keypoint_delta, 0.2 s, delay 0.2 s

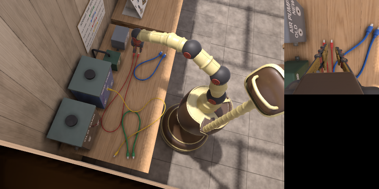R 40 1349 916, 6 98 20, 97 -1 -23, 25. Base. Camera 1454, 5 93 36, 100 -5 0

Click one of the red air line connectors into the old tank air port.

R502502506501500500500500498 B500500500
